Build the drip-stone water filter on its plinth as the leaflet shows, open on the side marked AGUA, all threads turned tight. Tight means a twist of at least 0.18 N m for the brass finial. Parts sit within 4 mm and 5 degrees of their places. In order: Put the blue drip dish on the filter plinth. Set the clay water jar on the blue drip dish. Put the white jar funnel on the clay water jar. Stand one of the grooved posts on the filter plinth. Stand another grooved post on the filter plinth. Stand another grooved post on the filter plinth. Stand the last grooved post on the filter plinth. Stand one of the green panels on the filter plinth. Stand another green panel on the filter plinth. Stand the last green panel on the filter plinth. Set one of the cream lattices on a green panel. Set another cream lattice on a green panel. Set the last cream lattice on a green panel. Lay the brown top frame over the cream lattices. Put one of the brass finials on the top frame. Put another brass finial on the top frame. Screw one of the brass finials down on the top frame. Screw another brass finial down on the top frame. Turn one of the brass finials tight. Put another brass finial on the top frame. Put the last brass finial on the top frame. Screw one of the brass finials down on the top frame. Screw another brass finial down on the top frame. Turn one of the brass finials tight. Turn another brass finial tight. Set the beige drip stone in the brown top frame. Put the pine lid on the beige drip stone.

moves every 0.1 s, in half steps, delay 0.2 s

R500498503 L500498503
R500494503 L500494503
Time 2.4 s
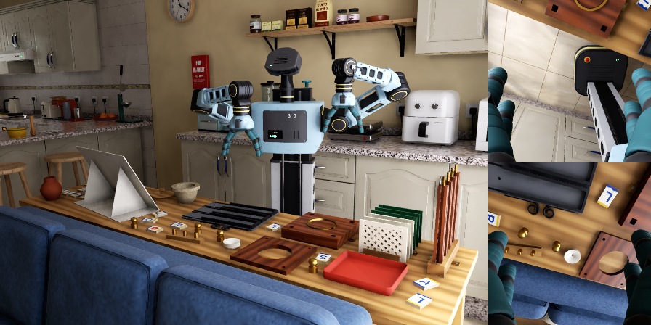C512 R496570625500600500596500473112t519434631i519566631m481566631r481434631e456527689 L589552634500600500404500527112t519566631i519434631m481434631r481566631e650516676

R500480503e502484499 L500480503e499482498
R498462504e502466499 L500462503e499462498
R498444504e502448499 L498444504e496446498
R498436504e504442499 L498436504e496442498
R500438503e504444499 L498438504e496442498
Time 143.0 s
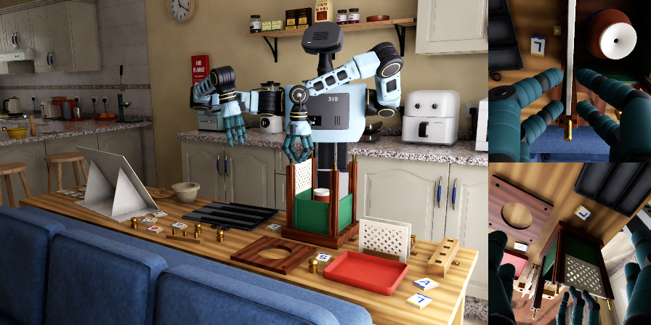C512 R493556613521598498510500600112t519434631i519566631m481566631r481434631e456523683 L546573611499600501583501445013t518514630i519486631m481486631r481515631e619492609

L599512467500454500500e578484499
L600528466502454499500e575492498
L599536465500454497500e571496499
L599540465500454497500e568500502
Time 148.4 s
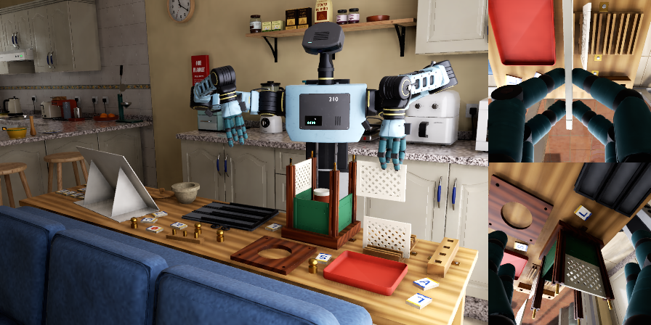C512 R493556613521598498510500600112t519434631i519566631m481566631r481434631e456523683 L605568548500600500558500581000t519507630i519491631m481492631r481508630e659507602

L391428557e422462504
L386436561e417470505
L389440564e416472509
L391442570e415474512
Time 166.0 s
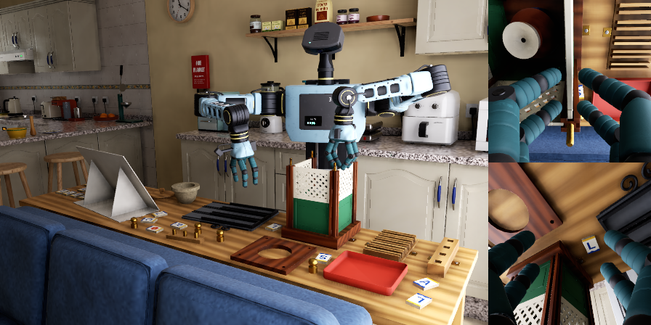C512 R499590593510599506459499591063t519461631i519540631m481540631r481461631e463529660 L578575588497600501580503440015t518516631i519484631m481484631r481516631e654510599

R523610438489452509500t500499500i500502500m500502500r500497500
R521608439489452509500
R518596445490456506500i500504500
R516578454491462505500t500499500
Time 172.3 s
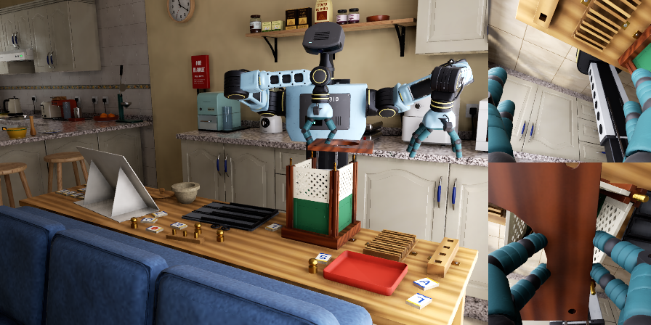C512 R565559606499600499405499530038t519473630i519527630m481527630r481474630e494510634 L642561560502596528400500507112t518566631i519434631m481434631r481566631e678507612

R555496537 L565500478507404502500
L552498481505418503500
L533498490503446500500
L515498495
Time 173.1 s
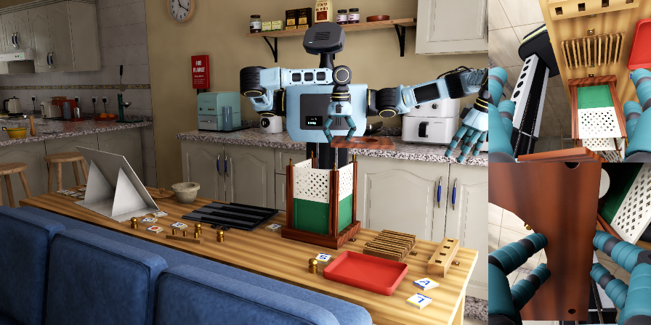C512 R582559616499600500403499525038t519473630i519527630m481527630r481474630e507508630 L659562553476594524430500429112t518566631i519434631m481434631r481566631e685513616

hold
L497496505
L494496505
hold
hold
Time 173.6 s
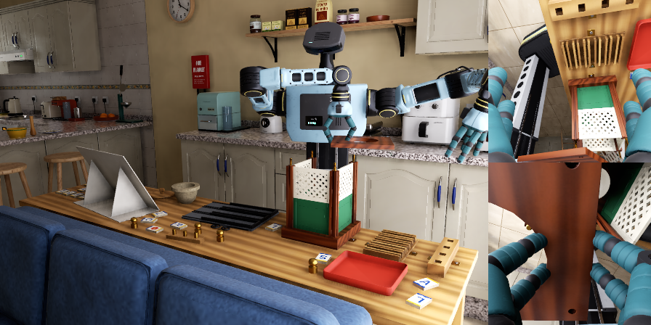C512 R582559616499600500403499525038t519473630i519527630m481527630r481474630e507508630 L659561553476594524429500429112t518566631i519434631m481434631r481566631e685513616

hold
B500500499
B501500491
B503499476
B506499460
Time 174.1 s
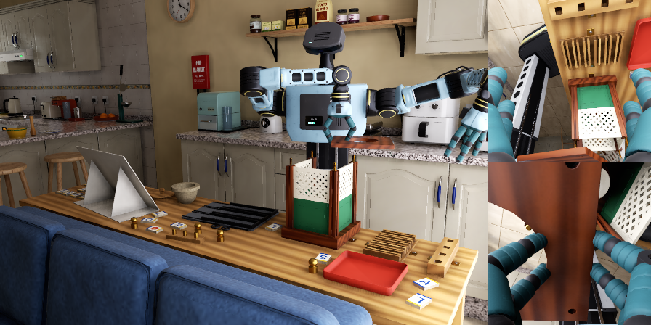C512 R581559616499600500403499526038t519473630i519527630m481527630r481474630e507508630 L658561553476594524429500429112t518566631i519434631m481434631r481566631e685513616

R493498501 B508499446
B509498436
B509497431
B509498432
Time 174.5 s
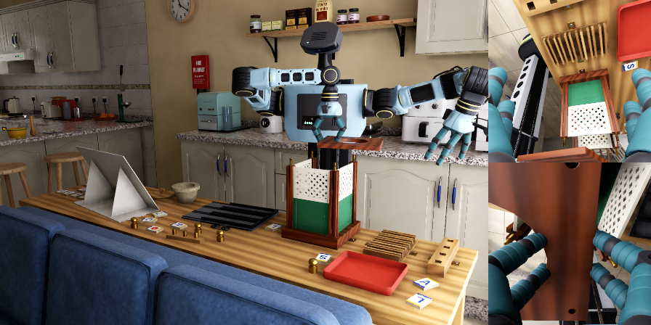C512 R570559615499600500407499538038t519473630i519527630m481527630r481474630e499508637 L638561543479594527421500439112t518566631i519434631m481434631r481566631e675513604

B509498437
B507498447
B505499461
B503500477
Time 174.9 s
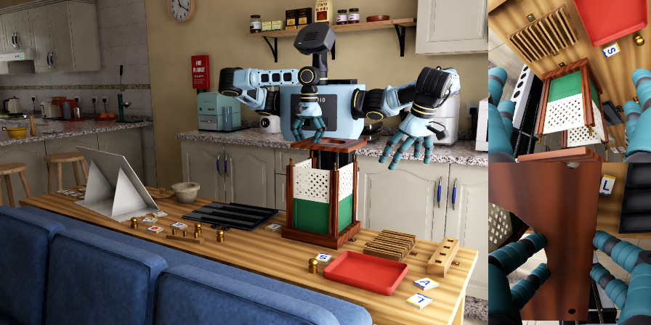C512 R553559616499600500416499555038t519473630i519527630m481527630r481474630e487508651 L606561532485594531410500456112t518566631i519434631m481434631r481566631e653513584

R504496505499500498500
L504498505
hold
hold
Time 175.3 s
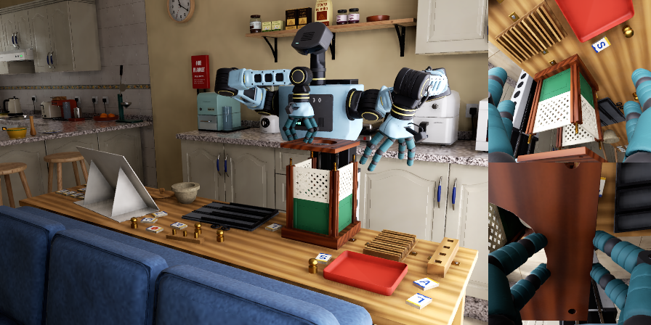C512 R548559617499600500420499560038t519473630i519527630m481527630r481474630e484508658 L596561530487594532408500461112t518566631i519434631m481434631r481566631e644513578

hold
R497498503
hold
hold
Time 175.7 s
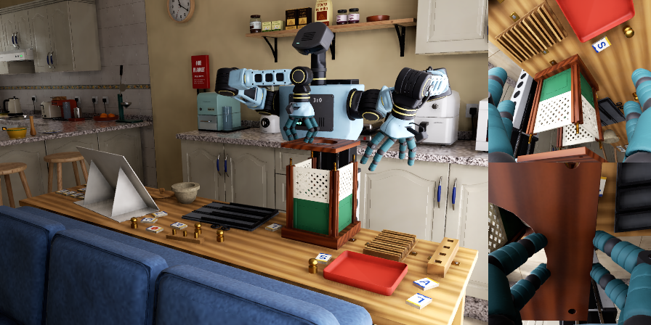C512 R548559617500600500420500560038t519473630i519527630m481527630r481474630e484508658 L596561530487594532408500461112t518566631i519434631m481434631r481566631e644513578

R501510504499498498500 L512498505500496500500
R500524503499496498500 L521498509500494500500
R500532503 L521498509
R501532502499496498500
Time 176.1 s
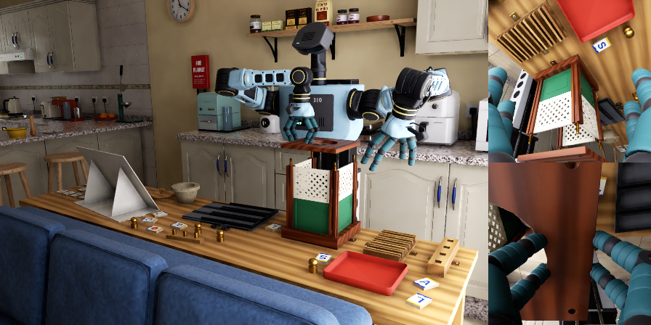C512 R548559617500600500420500560038t519473630i519527630m481527630r481474630e484508658 L597561530487594531408500460112t518566631i519434631m481434631r481566631e644513578

R500522503
hold
hold
hold
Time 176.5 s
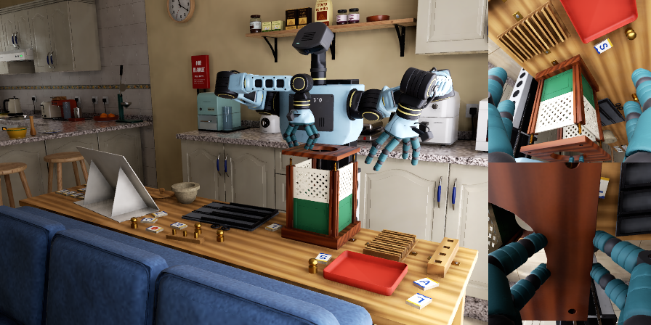C512 R549565617500600500418499558038t519473630i519527630m481527630r481474630e483511657 L599561531486594531409500458112t518566631i519434631m481434631r481566631e647514579

hold
R505504503497502497500
R507510505498504494500
R508518506
R505518506
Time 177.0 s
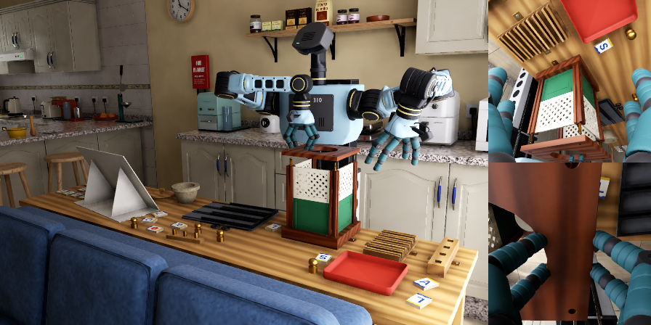C512 R549566617500600500419500558038t519473630i519527630m481527630r481474630e483511657 L599561531486594531409500458112t518566631i519434631m481434631r481566631e647514579

R502520506499502496500
R501518504
hold
R500516503
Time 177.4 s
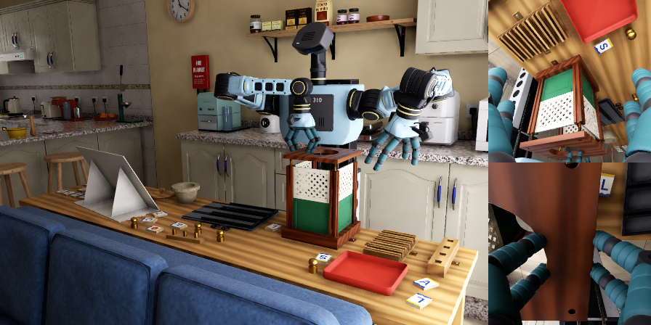C512 R550568617502600499419502559038t519473630i519527630m481527630r481473630e483512657 L599561531486594531409500458112t518566631i519434631m481434631r481566631e647514579

R498516501
hold
hold
hold
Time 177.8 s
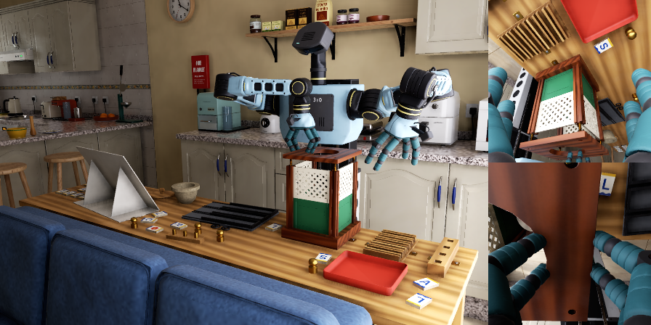C512 R550569617503600499420503560038t519473630i519527630m481527630r481473630e482513657 L599561531486594531409500458112t518566631i519434631m481434631r481566631e647514579

R500506503
R500498503
R500490503
R501482504
R501482504
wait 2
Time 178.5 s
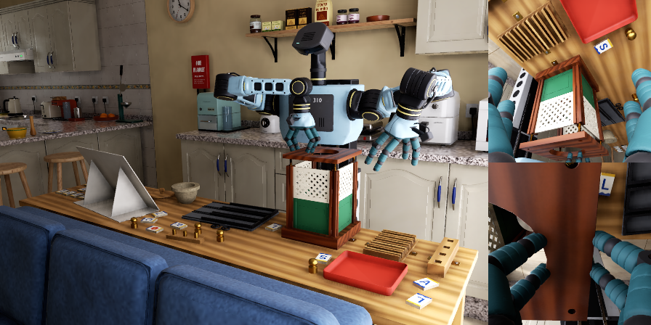C512 R550568617503600500420502560038t519473630i519527630m481527630r481473630e483512657 L599562530486594531409500458112t518566631i519434631m481434631r481566631e647514579

hold
hold
R498506501499498498500
R497514500
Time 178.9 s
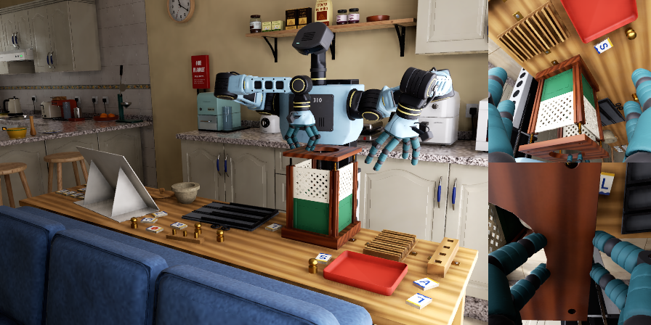C512 R550566617503600500420502560038t519473630i519527630m481527630r481473630e483512657 L599561531486594531409500458112t518566631i519434631m481434631r481566631e647514579

R497520500
R497522500
R498516501497500500500
hold
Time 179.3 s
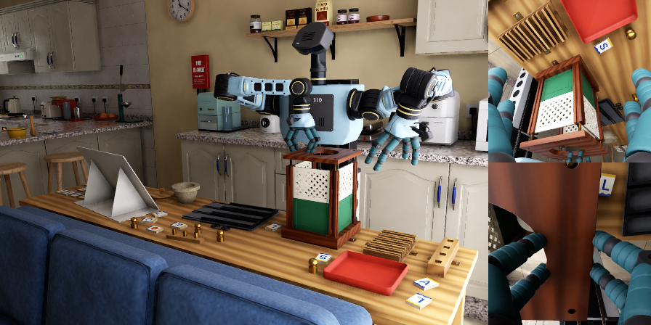C512 R550569617503600500419502559038t519473630i519527630m481527630r481473630e483513657 L599561531486594531409500458112t518566631i519434631m481434631r481566631e647514579

hold
hold
hold
R498506504
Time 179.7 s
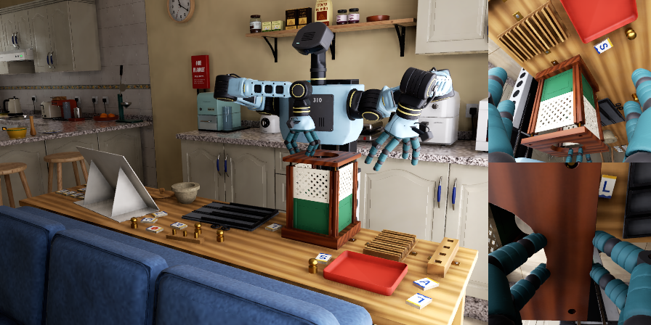C512 R549571616502600499419502559038t519473630i519527630m481527630r481473630e482514656 L599561531486594531409500458112t518566631i519434631m481434631r481566631e647514579

R498514504
R500522506
R501522504500500497500
hold
R500506503
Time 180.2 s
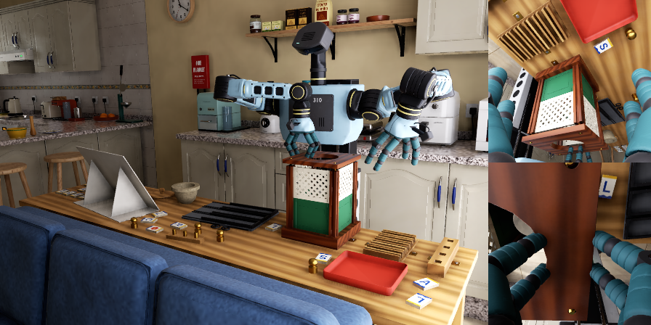C512 R549573617502600499419502559038t519473630i519527630m481527630r481473630e482514656 L599561531486594531409500458112t518566631i519434631m481434631r481566631e647514579

hold
hold
R500500503500500500500t500513496i500479493m500479493r500521493 L481516506496502498500t500488500i500512500m500512500r500488500
Rt500501500i500501500m500501500r500501500 L463538509493504498500
R500498503t500498500i500502500m500502500r500498500 L440564513489508496500t500489500i500511500m500511500r500489500
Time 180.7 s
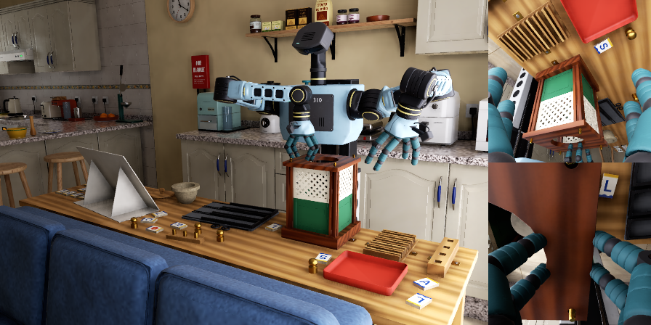C512 R549575617503600500419502559038t519473630i519527630m481527630r481473630e482516656 L599561531486594531409500458112t518566631i519434631m481434631r481566631e647514579

R498496504t500496500i500504500m500504500r500496500 L424582516486512496500t500489500i500511500m500510500r500490500
R498496504t500494500i500505500m500505500r500494500 L414592516485514495500t500489500i500511500m500511500r500489500
Rt500494501i500505501m500505501r500494501 L409596518483514496500t500489500i500511500m500511500r500489500
R500494503t500497501 L408596516483512496500t500489500i500511500m500510500r500490500
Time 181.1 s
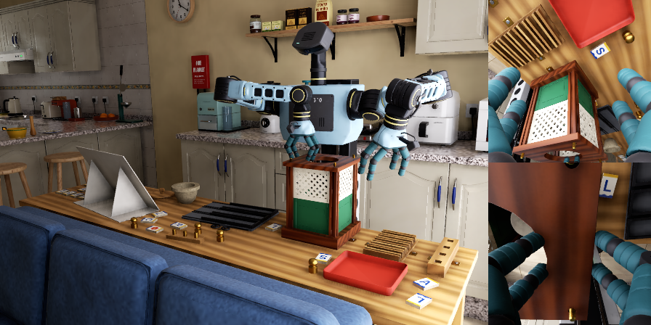C512 R550575617502600500419502559043t519471630i519530630m481530630r481471631e482515656 L593568531489595528408500461090t518553631i519446631m481446631r481554631e644515578

R500488503 L408596516482512497500t500489500i500511500m500511500r500489500
R500468503 L408596516482512497500t500489500i500511500m500511500r500489500
R496446501500502500500t500505500i500495500m500495500r500505500 L409598518482514497500t500495500i500512500m500511500r500489500
R472436495500504500500 L408598519482514497500t500495500i500505500m500505500r500495500
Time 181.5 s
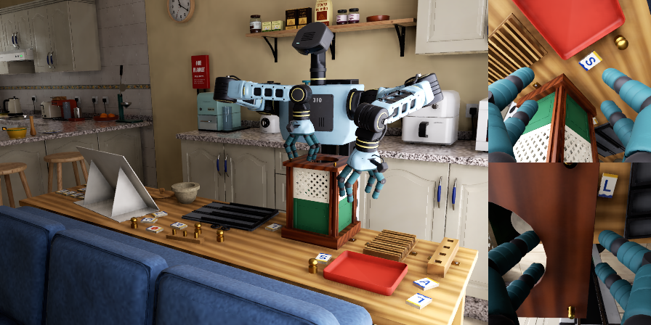C512 R549574617503600500419502559054t519465631i519535631m481535631r481465631e482515656 L576587533495598519405501469059t518536631i519461631m481460632r481540632e634517574

R443440489500506500500t500505500i500495500m500495500r500505499 L408598519482514500500i500505499m500505499r500494499
R409466481500508500500t500501500i500498500m500498500r500502499 L408596519482514500500t500496499i500505499m500505499r500495499
R386496475501508502500t500506499i500490498m500490498r500511498 L409594518482514500500t500492498i500512497m500512497r500488497
R372522471500510503500t500502500i500497500m500497500r500503500 L421584516483512499500t500497500i500503500m500503500r500497500
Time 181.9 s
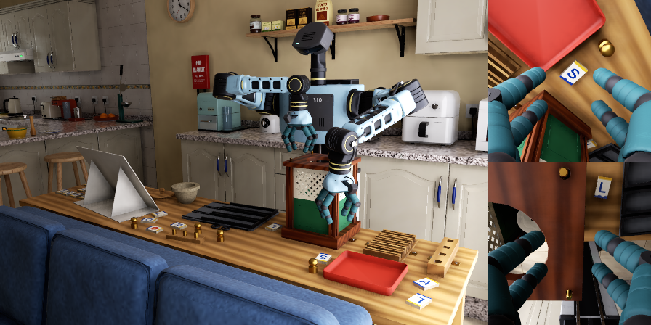C512 R546565616503600500420502560045t519470631i519531631m481531631r481469631e481512659 L561603535499599510403501477043t518529632i519470631m481469631r481530632e621522571

R369536471500510503500t500507499i500490498m500489498r500510498 L437566512487508500500t500502501i500498501m500499501r500501501
R370544469500510503500t500499501i500502501m500502501r500498501 L461540510490506501500m500496501r500504501
R372546471500510503500 L481518506t500502500
R372548471500510503500 Le490500504
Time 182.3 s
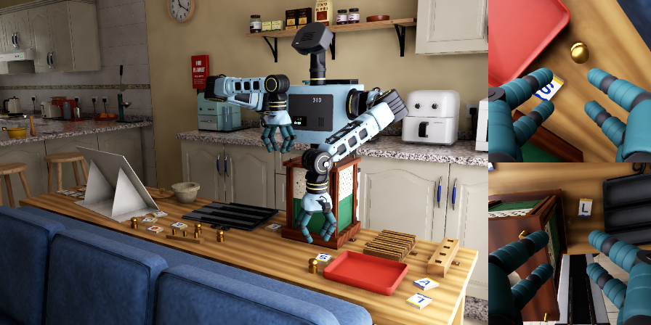C512 R528565611502600500423502564036t519473631i519525630m481525631r481475630e472515666 L549617537500600503401501483031t518524631i519477630m481476630r481524630e608529571

R372548471500510503500t500499500m500502500
R373554469500510503500
R377562471500510503500
R390580474500508503500
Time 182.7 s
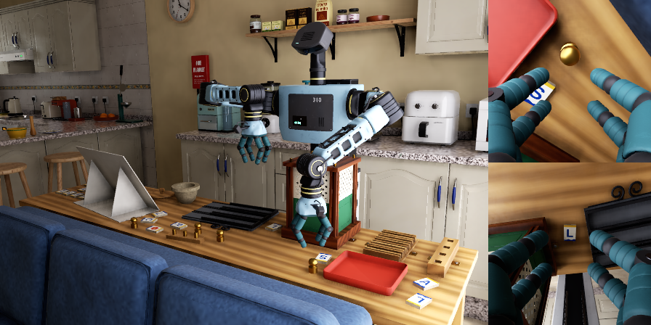C512 R504574605502600500427501569038t519473631i519527631m481527631r481474631e466520672 L545621537500600499401500485037t518527631i519473631m481473631r481527631e605530571

R404596477498508504500
R427614483498510504500
R448626489497510503500
R471636494497510503500e509556487
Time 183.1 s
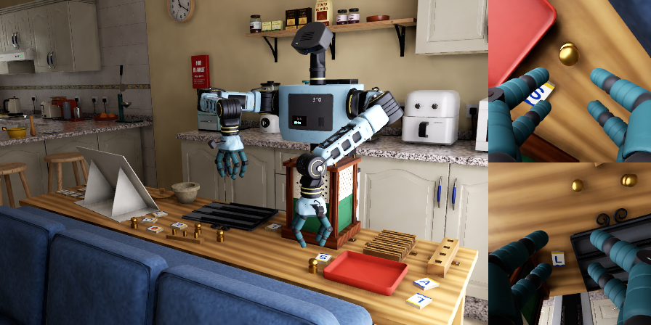C512 R487584600502600501431501572038t519473631i519527631m481527631r481473631e464526673 L545621537500600499401500485037t518527631i519473631m481473631r481527631e605530571

R487636498497508503500
R498622501498508504500
R501598502
R503562503498504501500
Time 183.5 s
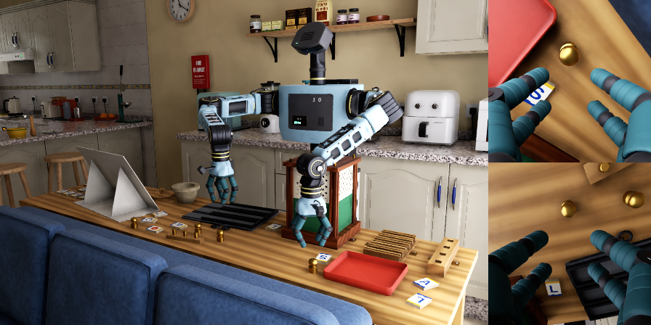C512 R478605598501600501435500576038t519473631i519527631m481527631r481473631e466535671 L545621537500600499401500485037t518527631i519473631m481473631r481527631e605530571

hold
hold
hold
hold
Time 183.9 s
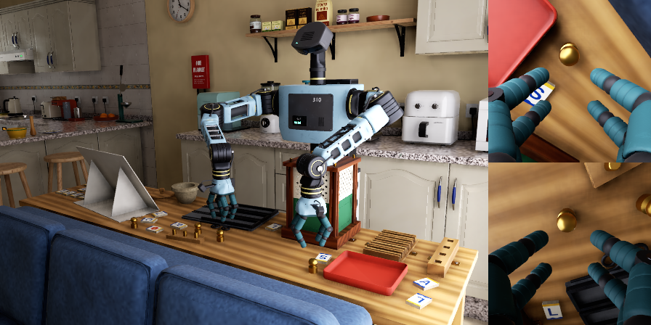C512 R478621598500600501438499578038t519473631i519527631m481527631r481473631e467541670 L545621537500600499401500485037t518527631i519473631m481473631r481527631e605530571

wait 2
L501500502
L503500500
hold
R501500502
hold
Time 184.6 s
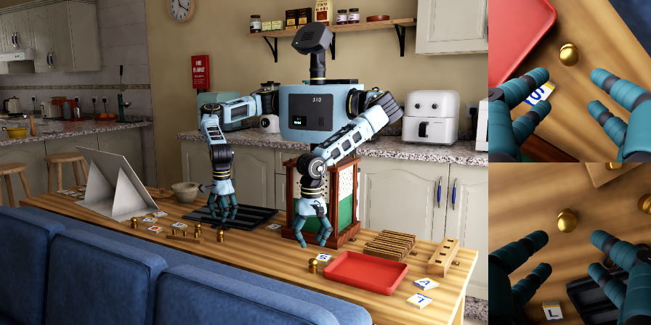C512 R478621598500600500438500578038t519473631i519527631m481527631r481473631e467541670 L545621537500600499401500485037t518527631i519473631m481473631r481527631e605530571

hold
hold
R504514502 L500514503
R507530502 L498532501503498500500
R507548502 L498550501
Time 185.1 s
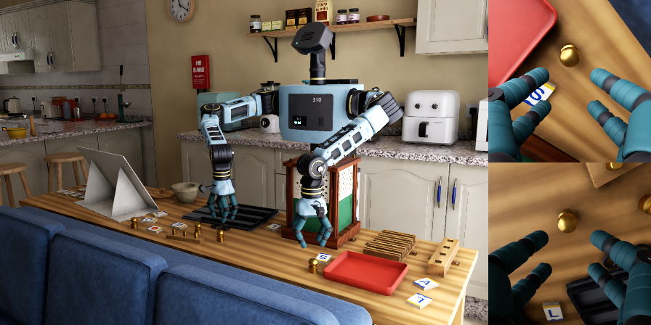C512 R478621598500600500438500578038t519473631i519527631m481527631r481473631e467541670 L545621537500600499401500485037t518527631i519473631m481473631r481527631e605530571

R507556502 L500558500
R503556503 L501556502
R503548503 L501548502
R500532503 L503532503
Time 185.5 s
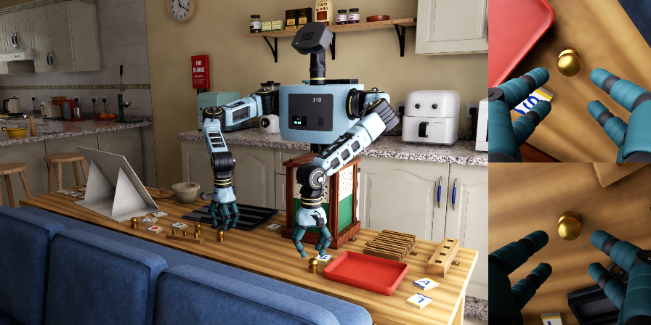C512 R479629598500600500438500578038t519473631i519527631m481527631r481473631e469545669 L545629537500600501401500484037t518527631i519473631m481473631r481527631e603536572

hold
R501504502
Rt500506500i500494500m500494500r500506500 Lt500494500i500506500m500506500r500494500
Rt500512500i500488500m500488500r500512500 Lt500488500i500512500m500512500r500488500
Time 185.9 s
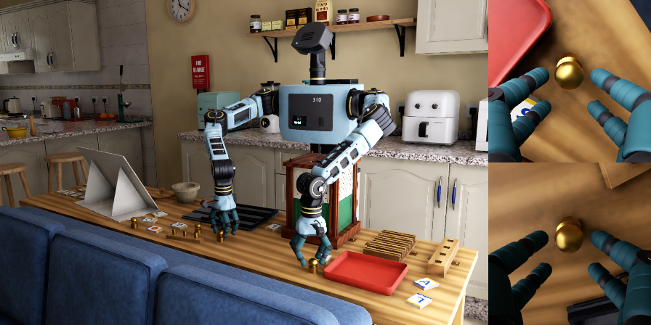C512 R479634598500600500438500578038t519473631i519527631m481527631r481473631e471548668 L545635537500600501401500484037t518527631i519473631m481473631r481527631e601540573

Rt500512500i500487500m500488500r500512500 Lt500488500i500513500m500512500r500488500
Rt500504499i500494499m500495499r500506499 Lt500497499i500505499m500505499r500495499
R500500503t500512494i500480491m500482492r500518492 Lt500488494i500520491m500517492r500483492
Rt500522489i500466481m500471483r500529482 L501500502t500479489i500534481m500529483r500471483
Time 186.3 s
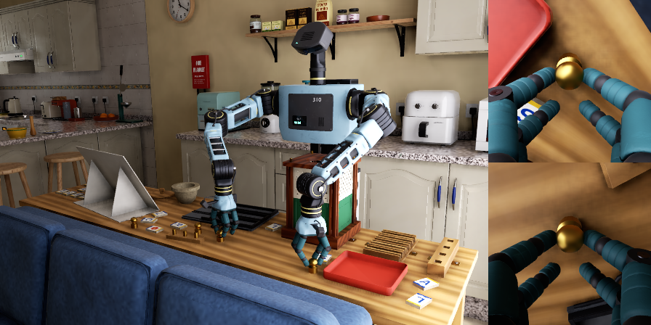C512 R479634598500600500438500578022t519482632i519520632m481517631r481484631e471548668 L545635537500600501401500484022t518518632i519480632m481483631r481517631e601540573

Rt500525487i500463477m500470481r500530480 Lt500475487i500538476m500531480r500469480
Rt500527487i500460475m500475484r500525483 Li500538476m500523485r500477485
Ri500460474m500475483 Lt500474487i500540474m500524484r500476484
Rt500526487
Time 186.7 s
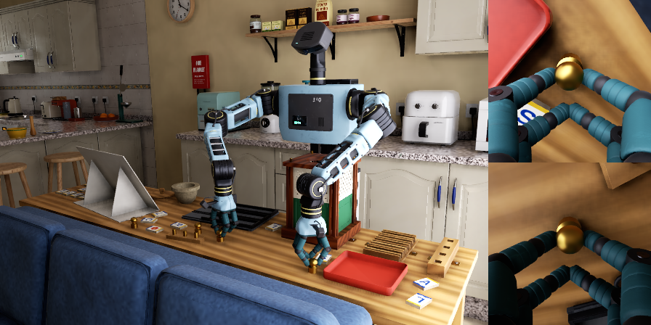C512 R479635598500600500438500578019t519483630i519518631m481505626r481495626e471549668 L545635537500600501401500484018t518516630i519482631m481495625r481505626e601540573

Rr500525483
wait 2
R501472502498490501500 L501470504497502500500e499478496
R503446503498478501500 L500438506497506500500
R503418503499454498500 L498400510497510500500
R505402503500432500500 L499376517499514498500
R511394504500416500500 L497362524500516500500e533424495
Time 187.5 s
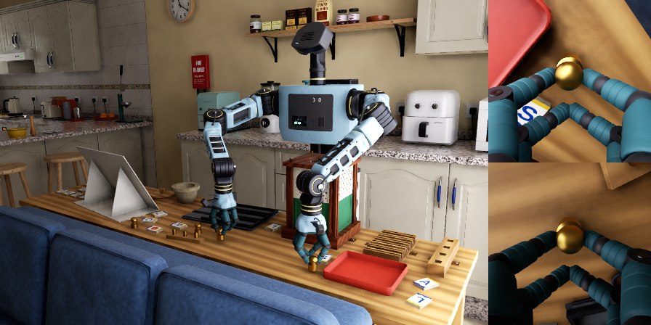C512 R479631597500600500434500575019t519483630i519518631m481505626r481495626e470547668 L545631537500600500401500485018t518516630i519482631m481495626r481505626e602537572

R518392506500410500500 L493358532502518499500e528422502
R528394508502408499500 L490360540502518499500e524426506
R536398508502406499500 L487362549502518499500e519432510
R548402509502406499500 L486364554502518499500e516436513
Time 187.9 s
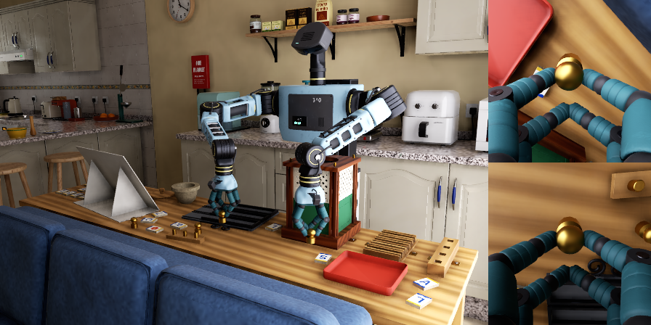C512 R481615598500600499409500541018t519483630i519518631m481505626r481495626e466539671 L544610540499600499400499494018t518516630i519482631m481495626r481505626e608524571

R556406510500406500500 L486366560502520499500
R564410510500408500500 L486366563502520499500
R571416512500408500500 L486366563502518499500
R576422514503408500500e514464483 L484366561502518499500
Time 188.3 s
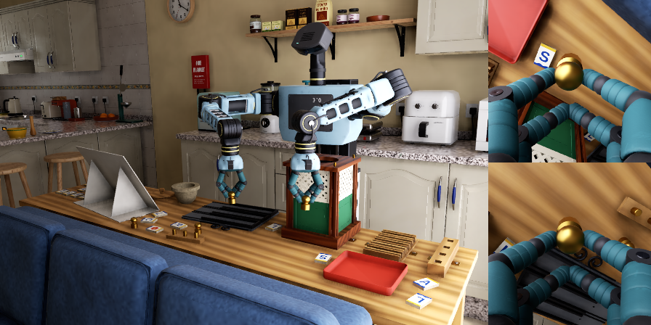C512 R486600599500600499400500495018t519483630i519518631m481505626r481495626e465531672 L542591547499600499400499503018t518516630i519482631m481495626r481505626e612512573

R578424514503406500500e517464480 L484370561502518499500
R581426514502406499500e519468479 L486386554502516499500
R583426513502406499500e522470476 L488406545502514499500
R583428513502408499500e525472473 L494440529
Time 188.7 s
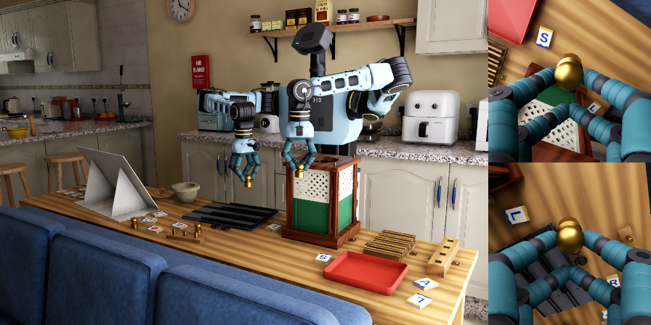C512 R499585601500600500420500440018t519483630i519518631m481505626r481495626e467525670 L539566558500600499401500515018t518516630i519482631m481495626r481505626e614504576

R583426513502408499500e527468474 L496468517
R583428513500408500500e530472471
R581428514500408500500
R581428514500408500500
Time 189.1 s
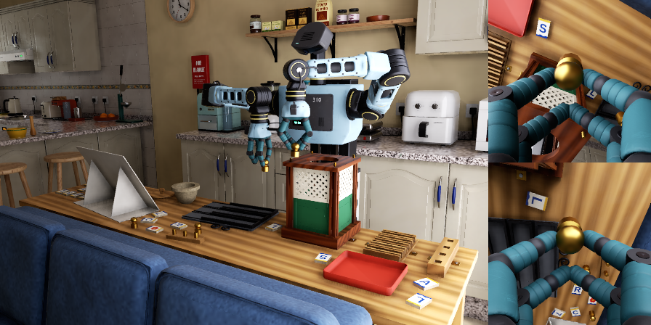C512 R513573603500600500463500407018t519483630i519518631m481505626r481495626e470520666 L537554563500600500402500521018t518516630i519482631m481495626r481505626e613499578

R580428516502410499500
R573434514502418499500 Lt500475488i500540473
R560446511502430499500
R539464509500454500500
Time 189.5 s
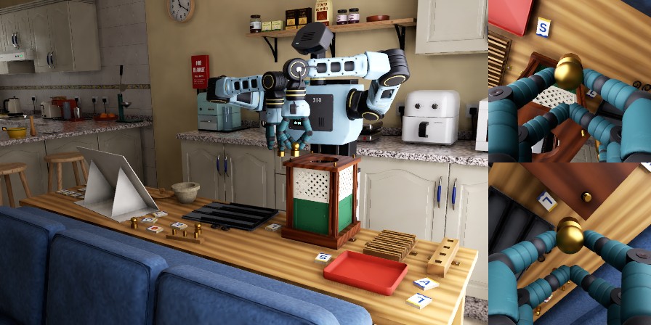C512 R526561605500600500515500401018t519483630i519518631m481505626r481495626e476515662 L537554563500600500402500521018t518516630i519482631m481495626r481505626e613499578

hold
hold
hold
hold
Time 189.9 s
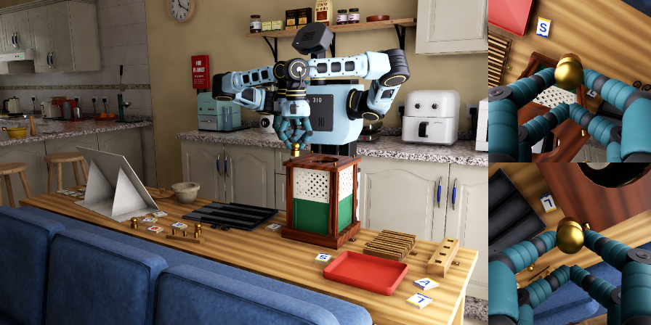C512 R534554606500600500545501411018t519483630i519518631m481505626r481495626e480513658 L537554563500600500402500521018t518516630i519482631m481495626r481505626e612499578

hold
B496498505
B487492518
Rt500525488i500459473 B474483536
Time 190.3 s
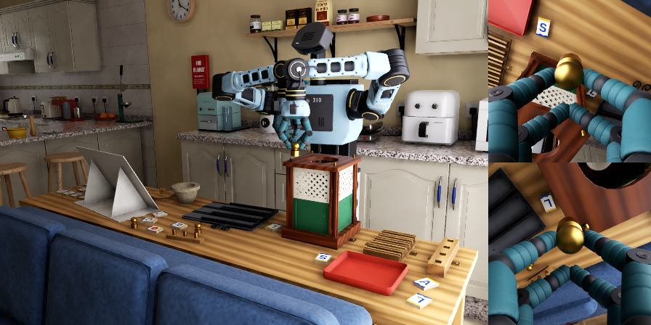C512 R534554606500600500546500411018t519483630i519518631m481505626r481495626e480512658 L537554563500600500402500521018t518516630i519482631m481495626r481505626e612499578

B463476551
B456472559
R502496511 B457472558
B463476550
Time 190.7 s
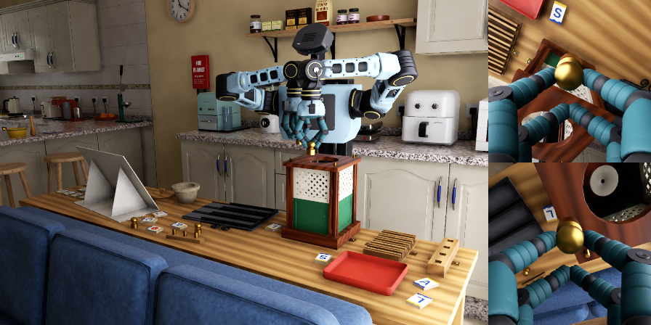C512 R545554615500600501556501417018t519483630i519518631m481505626r481495626e484512661 L553554573500600500400500509018t518516630i519482631m481495626r481505626e624499593

B474483536
B488492518
R498502491502500499500
hold
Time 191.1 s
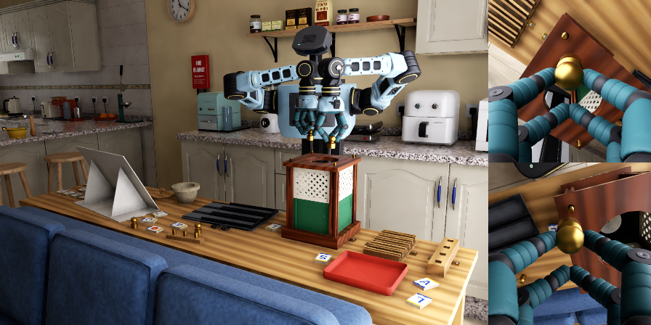C512 R555554629500600500566500425018t519483630i519518631m481505626r481495626e490513665 L569553589500600500400500496018t518516630i519482631m481495626r481505626e637499619

hold
L504494510497500500500
hold
hold
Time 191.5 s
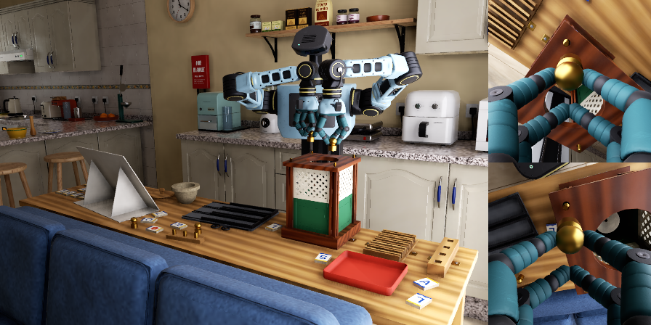C512 R555554627500600501566501425018t519483630i519518631m481505626r481495626e490513665 L569554586500600500400500496018t518516630i519482631m481495626r481505626e638499620

Lt500475489i500541472
hold
hold
hold
